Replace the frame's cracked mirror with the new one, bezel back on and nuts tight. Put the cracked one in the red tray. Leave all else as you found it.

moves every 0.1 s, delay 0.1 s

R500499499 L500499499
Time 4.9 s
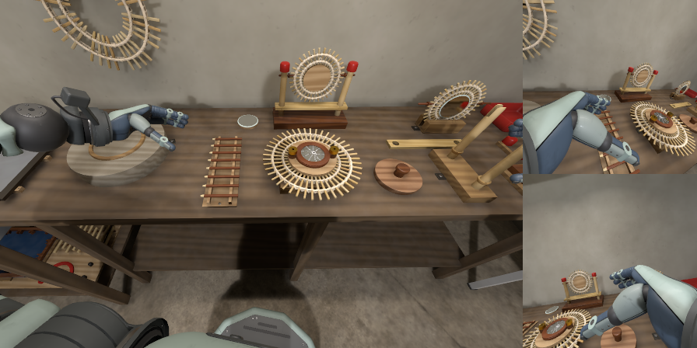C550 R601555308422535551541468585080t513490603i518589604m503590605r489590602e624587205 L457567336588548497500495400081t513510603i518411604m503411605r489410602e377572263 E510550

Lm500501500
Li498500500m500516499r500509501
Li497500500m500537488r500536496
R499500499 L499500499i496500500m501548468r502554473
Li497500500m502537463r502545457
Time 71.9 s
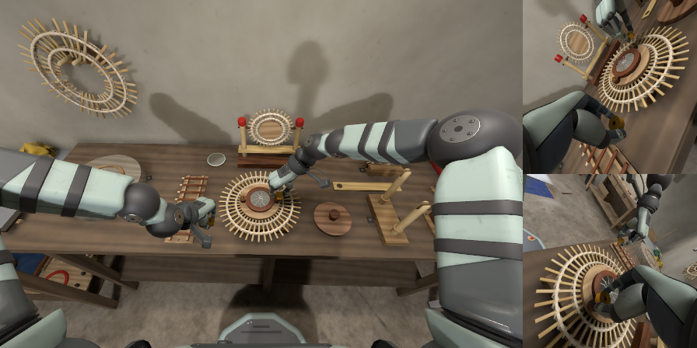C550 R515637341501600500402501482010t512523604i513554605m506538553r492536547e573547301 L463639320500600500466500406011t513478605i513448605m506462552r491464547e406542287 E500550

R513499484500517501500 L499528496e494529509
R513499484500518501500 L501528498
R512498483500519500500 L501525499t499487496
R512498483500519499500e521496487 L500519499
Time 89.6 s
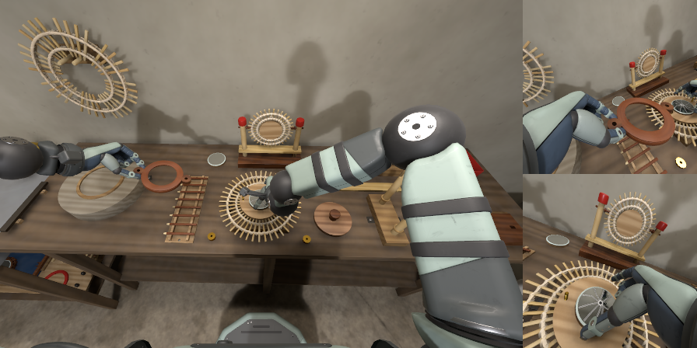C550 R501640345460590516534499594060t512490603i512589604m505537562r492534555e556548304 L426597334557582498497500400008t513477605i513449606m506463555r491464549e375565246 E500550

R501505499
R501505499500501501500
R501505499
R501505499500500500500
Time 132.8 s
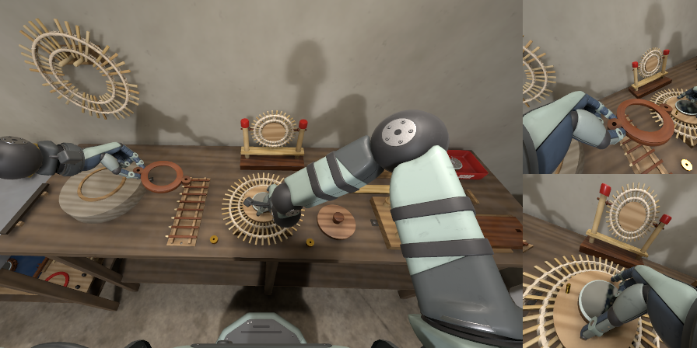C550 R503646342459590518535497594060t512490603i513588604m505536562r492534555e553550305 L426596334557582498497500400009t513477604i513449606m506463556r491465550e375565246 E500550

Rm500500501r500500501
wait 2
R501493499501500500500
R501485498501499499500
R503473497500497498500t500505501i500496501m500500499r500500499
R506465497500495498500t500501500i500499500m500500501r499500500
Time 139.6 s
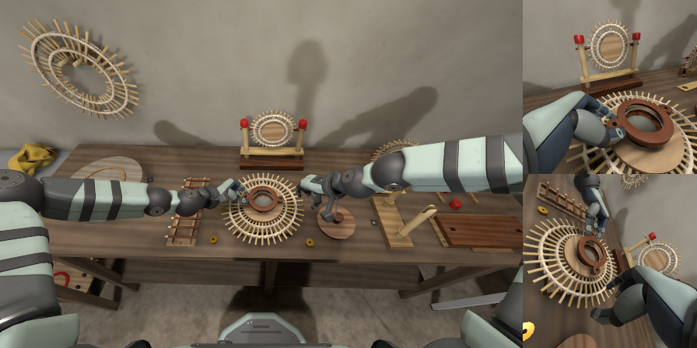C550 R534630332500600500436500577025t513513604i513566605m505536563r492534556e594535283 L488641344572569499499500400009t513477605i513449606m506463555r491465549e402568293 E500550

L500503499500500499500
L499504499
L499504499500500498500
L500504499500500498500
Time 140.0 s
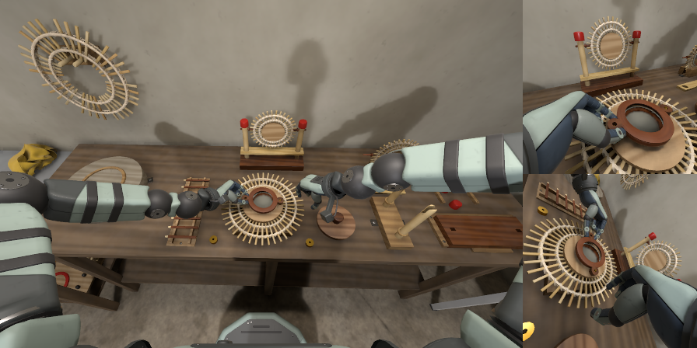C550 R534630332500600500436500577025t513513604i513566605m505536563r492534556e594535283 L488643344573569499499500400009t513477605i513449606m506463555r491465549e402569293 E500550

L500505499500500498500
L500505499500500498500
L499505499500500498500
L499505499
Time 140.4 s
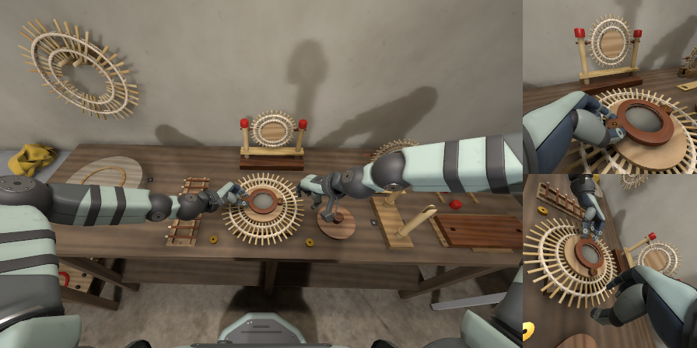C550 R534630332500600500436500577025t513513604i513566605m505536563r492534556e594535283 L488645344575566499499500400009t513477605i513449606m506463555r491465549e401572293 E500550

L500504499500500499500
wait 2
Lt500496499i500504499m500500501
Lt500499500i500501500m500500501
Lt500501500i500499500m500500499
Lm500500499
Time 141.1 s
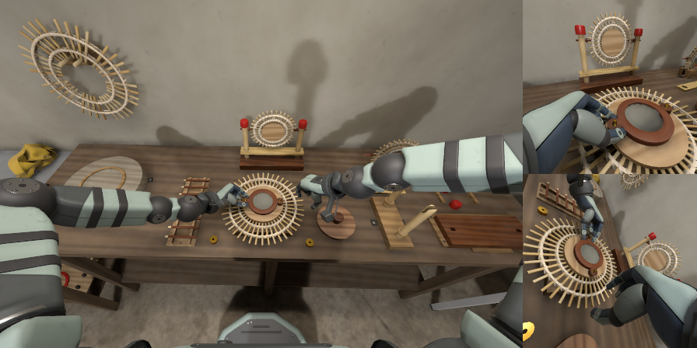C550 R534630332500600500436500577025t513513604i513566605m505536563r492534556e594535283 L488646344576565499499500400009t513477605i513449606m506463556r491465549e402573293 E500550

Lt500501500i500499500
Lt500501500i500499500
Lt500503500i500497500
Lt500506500i500491499m500500502r500501502
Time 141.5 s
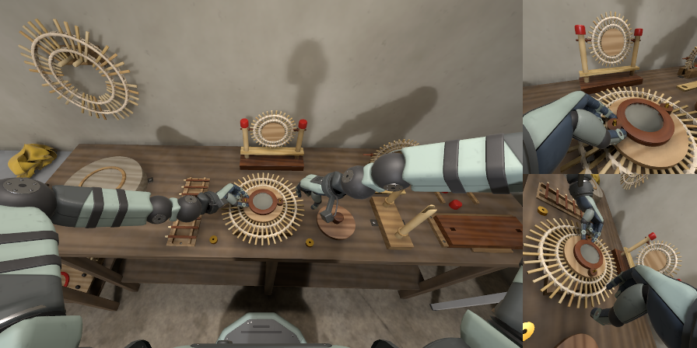C550 R534630332500600500436500577025t513513604i513566605m505536563r492534556e594535283 L488646344576565499499500400012t513479605i513447606m506463555r491465549e402573293 E500550

Lt500507500i500490500m500501504r500501504
Lt499504500i499493500m499500505r500501504
Lt499501500m499500505r500501504
Lt500499500
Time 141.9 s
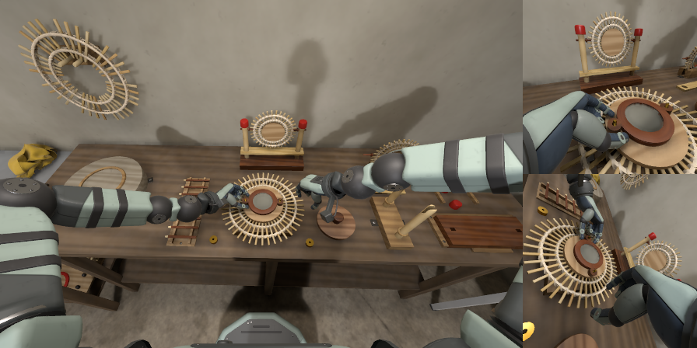C550 R534630332500600500436500577025t513513604i513566605m505536563r492534556e594535283 L488646344576565499499500400022t513485605i513438606m505463559r491466553e402573293 E500550

R500500498 L500498499t500499500
R501501492 L499492499m500500501
R503503484 L499483498r500500501
R505506474 L497475494501503504500t500501500i500499500m500500501
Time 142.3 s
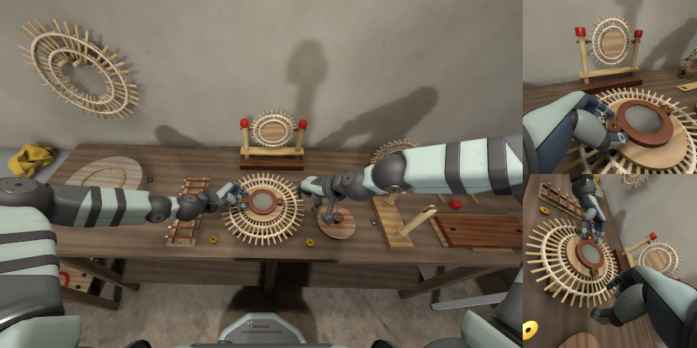C550 R534631330500600500436500577025t513513604i513566605m505536563r492534556e594535283 L487644344576565499499500400021t513484605i512437606m505463562r491466555e401572293 E500550

R507509466 L494471490503506507500
R508513462 L490479487504509511500e490479488
R507518465 L488491484505510513500e491484489
R505527475 L487497483505511514500
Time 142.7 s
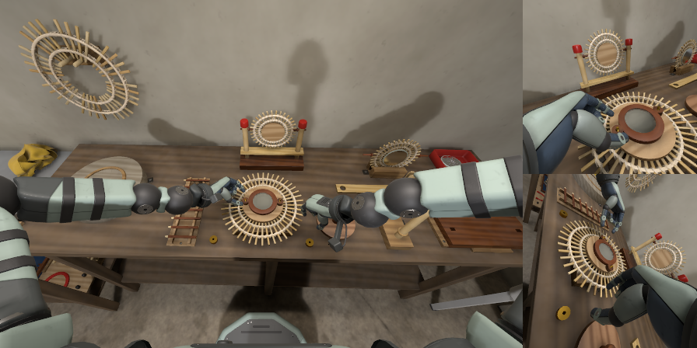C550 R537635317500600501436499577025t513513604i513566605m505536563r492534556e599537280 L484635340567574495489504401023t513485605i513436606m505463562r491466556e398564289 E500550

R503533487 L487499484505511514500
R501528495 L487500484505511514500t500501500i500499500
R501519498 L487500483505512514500
R500509498 L487499482505512514500
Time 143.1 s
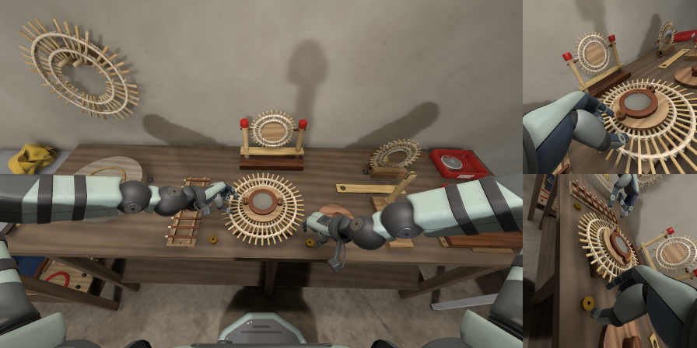C550 R538648312500600500436500577025t513513604i513566605m505536563r492534556e602548284 L477636332547588492470507405023t513485605i513436606m505463562r491466556e395556284 E500550

R500503498 L487499482505511514500
L487499482505511514500
R500500500 L488499483505511514500
L488500483506511514500t500501500
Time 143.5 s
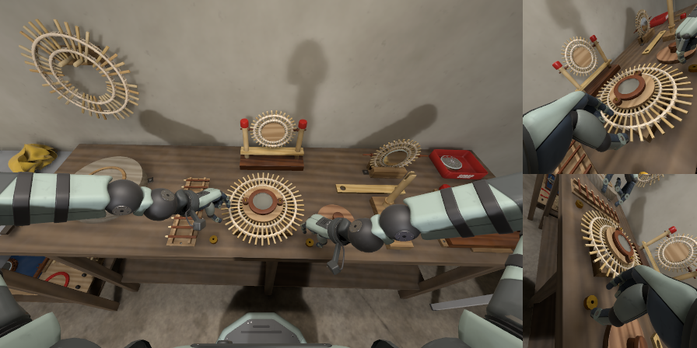C550 R538649312500600501436500577025t513513604i513566605m505536563r492534556e603549285 L472636326530595493456507411024t513486605i513436606m505463562r491466556e394552282 E500550

L488501483505511514500
L488502482505511513500i500499500
L488506483505511513500
L490518486504508511500
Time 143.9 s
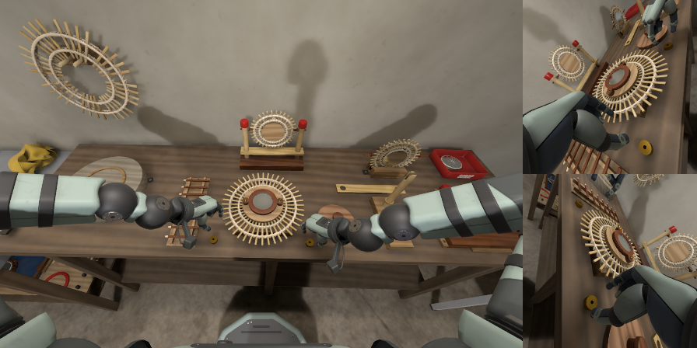C550 R538649312500600500436500577025t513513604i513566605m505536563r492534556e602549285 L465637319507600498440503420025t513486605i513435606m505463562r491466556e394547279 E500550

L494529491502506507500
L497528495501503503500
L499520498
L500510498
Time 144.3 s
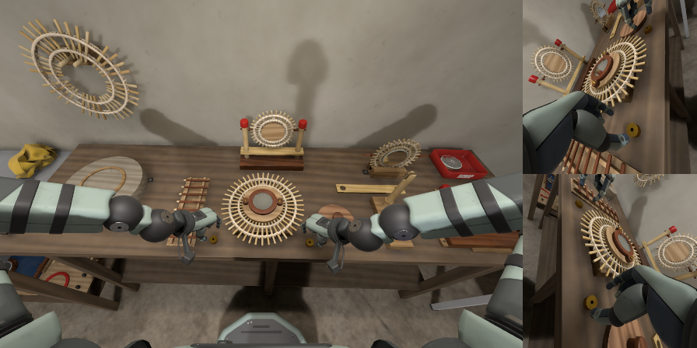C550 R538649312500600500436500577025t513513604i513566605m505536563r492534556e602549285 L463647316500600500435500424025t513486605i513435606m505463562r491466556e395551283 E500550

L500504499
hold
hold
hold
R500505499i500499500 L500504499i500501500
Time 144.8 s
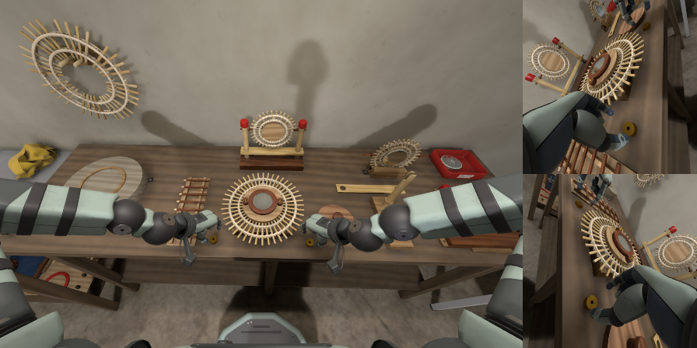C550 R538649312500600501436500577025t513513604i513566605m505536563r492534556e602549285 L463649317500600500435500424025t513486605i513435606m505463562r491466556e396553284 E500550

R501510498t500502500 L499510498t500499500
R501515498t500504500i500497500m500500499r500500499 L499515498
R501516499t500508499i500493499m500500498r500500498 L499517498t500498500i500503500e498516504
R501515499t500502500i500498500m500500499r500500499 L499515498t500495500i500507500
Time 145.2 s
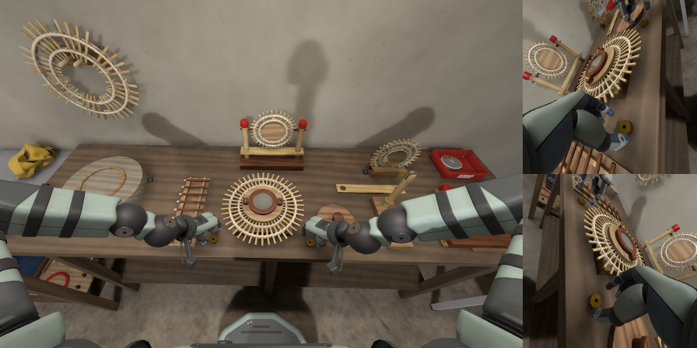C550 R538653312500600500436500577023t513515604i513565605m505537563r492534556e603552286 L463653316500600500435500424024t513486605i513435606m505463562r491466556e396556285 E500550

R501511499t500503500i500496500m500500501 L499511498t500495500
R500506499t500503501i500497501m500500501r500500501 L500506499t500495500i500507500
Lt500495500i500507500
R500500499t500504500i500496500 Lt500495500i500507500
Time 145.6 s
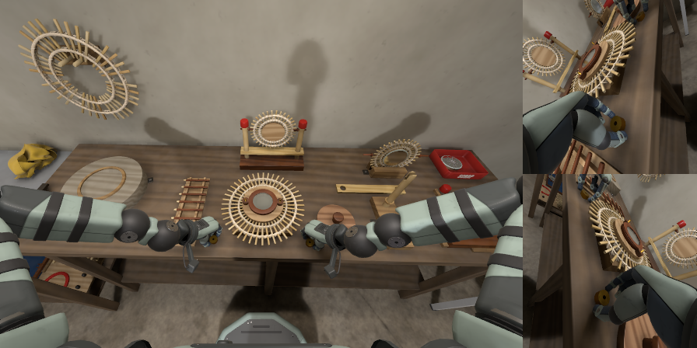C550 R539658312500600500436500577016t513519604i513560605m505536562r492534555e603557288 L463658316500600500435500424016t513481605i513442606m505463562r491466556e395561286 E500550

Rt500505500i500494500 Lt500495500i501508500
R500500499499500500500t500505500i500494500 Lt500495499i501506498
Rt500501499i500498499 Lt501490497i502510496m500500498r500500498
R500499499500500500500t500506498i500494498m500500499r500500499 Lt502485496i502513495m500500497
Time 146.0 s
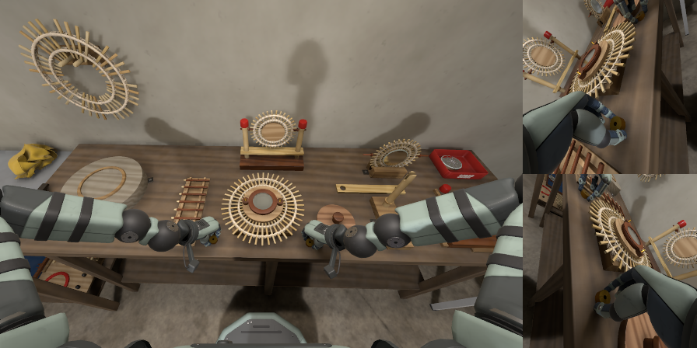C550 R538658312500600500436500577011t513523605i513556606m505536562r492534555e602557288 L463658316500600500435500424013t512480605i513446607m505463562r491466556e395561287 E500550

Rt501511497i501490497m500500497r500500497 Lr500500497
R500498499t501514496i501488496 L500498499t501485496i501513496m500500497
R500492499m500500497 L500491499t501490497i501510497m500500497r500500498
R500482499i502488496m500500497r500500498e502487493 L500482499t501493498i501507498r500500498
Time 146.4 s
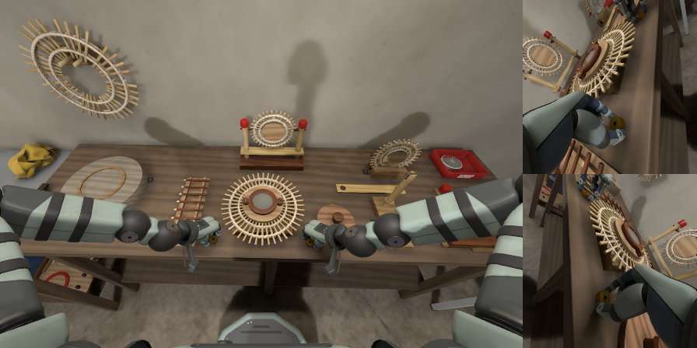C550 R538657312500600500436500577009t513524604i513555605m505537560r492534553e602555288 L463658316500600500435500424011t512478605i513447605m505463559r491466553e395560286 E500550

R500468499r500500498 L500469499m500500497r500500498
R499456501m500500497r500500498 L501457500t501493499r500499498
R493453508500498500500 L507454507500503501500
R485458518500495500500m500500497r500500498 L515459517500505501500
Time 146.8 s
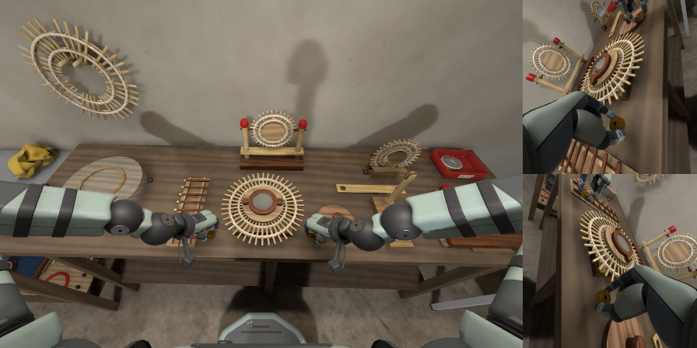C550 R538646312500600500436500577009t513524604i513555605m505537557r492534551e603546283 L463646316501600500435500424012t512479604i513447606m505463556r491466551e395552282 E500550

R477474531500491500500 L525474529500508500500
R471490540500489500500 L532490537500511500500
R468499543500488500500m500501498r500501498 L535499539499512500500
R469501541500489500500 L534501537500511500500e532508527
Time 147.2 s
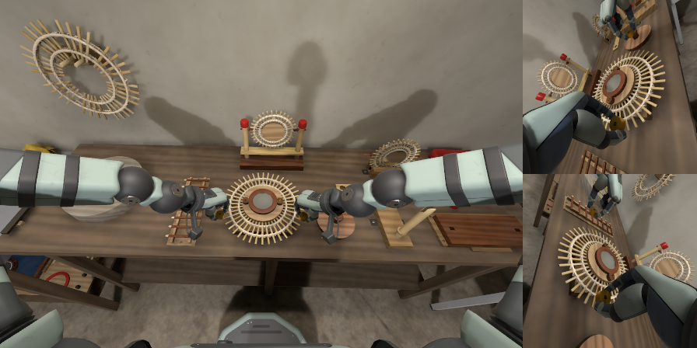C550 R528634327500600500426500567009t513524604i513555605m505537554r492534549e590537288 L474635330500600500426500433012t512479605i513447605m505463555r491465550e409542290 E500550

R474500531500491500500 L528500529501509499500e526510521
R481499521501494500500 L520500519501506499500e520508515
R488499513501496501500r500501499 L513499511500503500500t502492498i500506498r500499499
R493501507 L508500506500502500500
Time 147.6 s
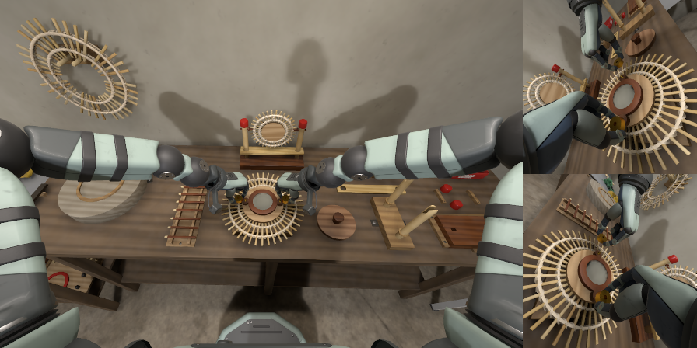C550 R518634339501600500419501558010t513524604i513555605m505538553r492535547e581539294 L485635341500600500418500442012t512479605i513447605m505463555r491465550e418544296 E500550

R496502505 L505502505
R497502504 L504502504
R498501502 L502501502
hold
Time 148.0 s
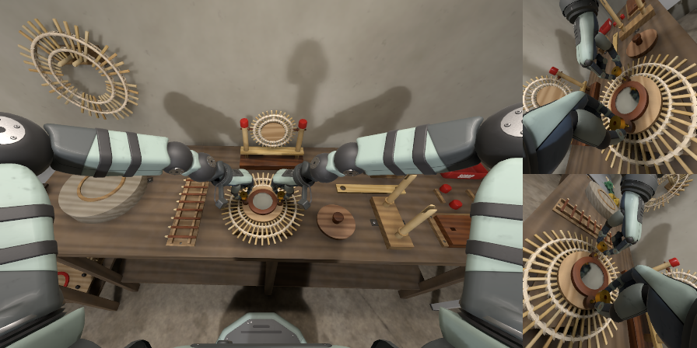C550 R516635342500600500418500558010t513524604i513555605m505538552r492536547e579541295 L487635343500600500418500443012t513479604i513446605m505463555r491464549e420546297 E500550

R500499499 L500499499
R500499499
hold
hold
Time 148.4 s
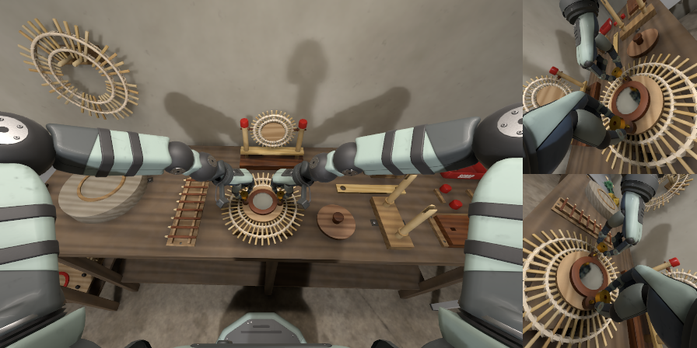C550 R516635342500600500418500558010t513524604i513555605m505538552r492536547e579541296 L487635343500600500418500443012t513479604i513446605m505463555r491464549e420546298 E500550

R500500499 L500501499
R501502499 L500503499
R501504498 L501504499
R501505498 L501504500
R501506498 L501504500
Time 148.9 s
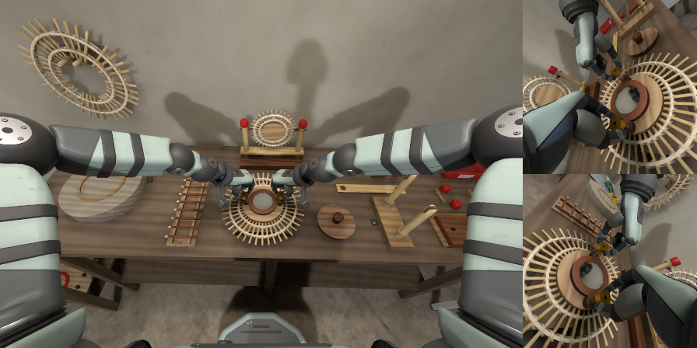C550 R516636342500600500418500558010t513524604i513555605m505538552r492536547e579541296 L487637344500600500418500443012t513479604i513446605m505463555r491464549e420546298 E500550

R500506499 L501505499
R500505499 L500505499
R500504499 L500505499t500493499
R500505499 L500505499
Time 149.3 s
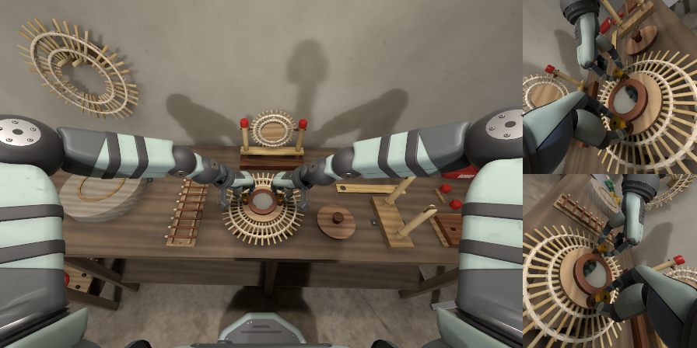C550 R516639342500600500418500558010t513524604i513555605m505538552r492536547e579543297 L488639344500600500418500443012t513479604i513446605m505463555r491464549e421548299 E500550

R500505499 L500505499
R500504499 L499503499
L500501499
hold
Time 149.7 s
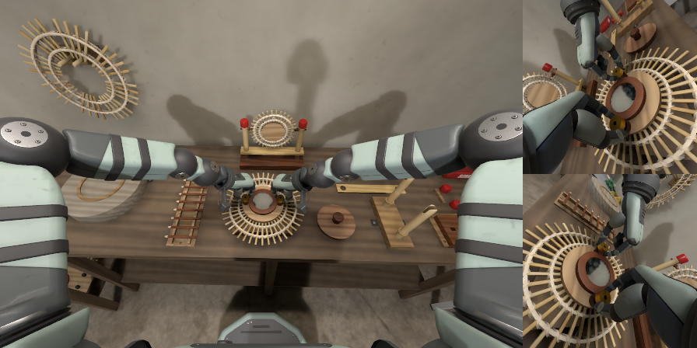C550 R516641342500600500418500558010t513524604i513555605m505538552r492536547e579545298 L488641344500600500418500443012t513479605i513447605m505463555r491464549e421549300 E500550

hold
R500499500500507499500 L500500499500519500500t500491498i501509498
R500499500500515499500 L500500499500539500500t501489498i502510498m500500499r500500499
R499499500501518500500 L500500499500548499500t501488497i502511497m500499498
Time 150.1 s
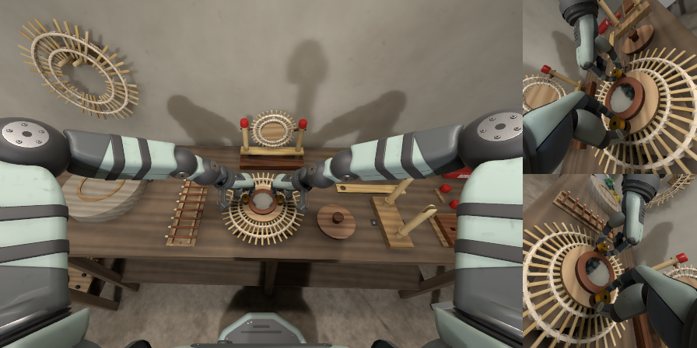C550 R516641342500600500422501563010t512524604i513554605m505538552r492536547e577544298 L488641344500600500409500459012t513479605i513446605m505463555r491464549e422550301 E500550

R499499500501518500500e495500502 L500500499500549499500t500487496i502513496r500499498
R500499500500518500500 L500501499500549499500t500486496i502515495
R500499500500518500500 L500501499500549500500t500487496m500500499
R500499499501518500500 L500500498500549500500
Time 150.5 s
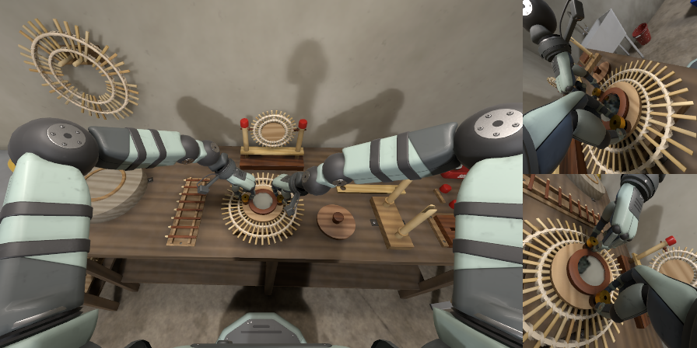C550 R516641342500600500439500579010t512523604i513554605m505538552r492536547e576543298 L488641344500600500402500520011t513478604i513446606m505462554r491464547e430553304 E500550

R500499499501518500500 L499501498500548500500
R500499499500518500500 L499501498500548500500
R500499499500517500500 L499501499500548500500
R500499499500517500500 L498501499500548500500
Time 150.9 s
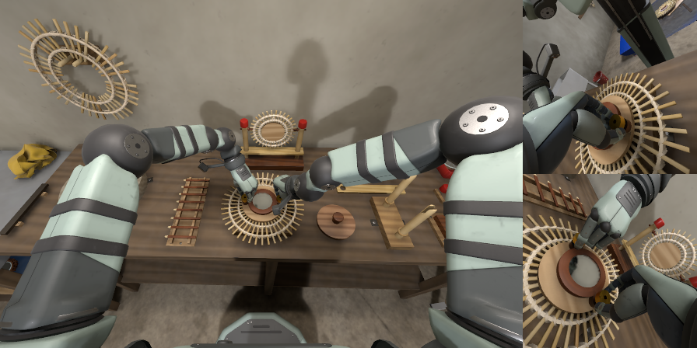C550 R516641342500600500462500592010t512524604i513554605m505538552r492536547e570542299 L488641344500600500439500579010t513477604i513446606m505462553r491464547e448559308 E500550

R500500499500517500500t502510498i501491498 L498501499500545500500t500492498i502512497
R500500500500512500500t500503499i500497499 L499501499500530500500t500497499i501504499
R500499499500506499500t499500500i500501500 L499501499500512500500t500501500i500501500
R500500499t499499500 Li500499500
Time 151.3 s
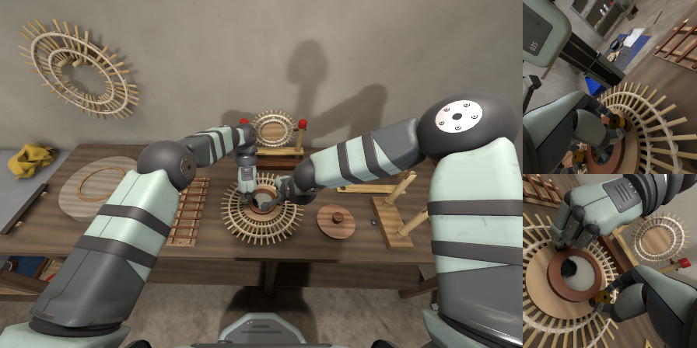C550 R516641342500600500484500599011t512523604i513555605m505538552r492536547e562541301 L488641344500600500496500600011t513477604i512445606m505462553r491463547e462567308 E500550

Ri500501500 Lt500501500
Rt500499500i500501500 Lt500501500i500500499
Rt500497500i500503500 Lt500503500i500498499
Rt500496500i500503500 L499499498501500500500t500506500i500494499m500501502r500501502
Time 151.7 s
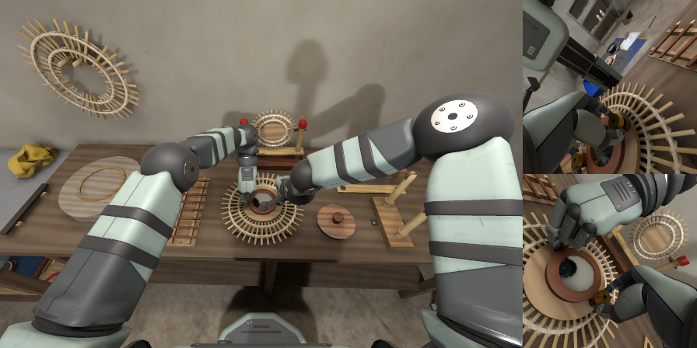C550 R516641342501600500485500599013t512521604i513556605m505538552r492536547e562541300 L488641344500600500496500600013t513478604i512443606m505462553r491463547e462567307 E500550

Li501494500m500500505r500502505
Ri500502500m500499504r500499504 Lt500503500i500497500m500500505r500502505
R500499499500489500500t501499500i500502500m500500505 L500499498500490500500m500500505r500502506
R500499499500471500500m500501506r500499504e526499495 L500499498500471500500t500500501i500501500m500500504
